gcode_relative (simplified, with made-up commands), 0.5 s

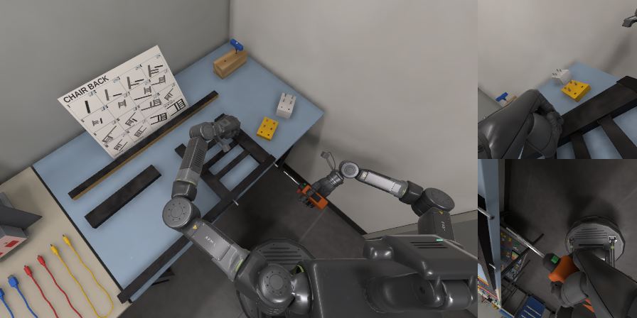R 352 22 17, -61 79 1, 6 6 -100, 0, tips 16 38 121, 19 58 123, 5 42 116, -13 54 122, -28 57 108. L 641 299 62, 17 -29 -94, -68 66 -33, 0, tips 21 -44 80, 18 -47 124, 6 -43 75, -10 -40 66, -23 -39 60. Base. Camera 106 354 930, 42 -7 -90, -1 -100 7

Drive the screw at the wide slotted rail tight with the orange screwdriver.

T1 G91 G1 X7.1 Y9.4 Z-3.1 A-0.4 B0.1 C0.2 S0.0
T1 M100 (middle) 0.0 0.1 1.4
T1 M100 (little) -0.9 0.8 0.2
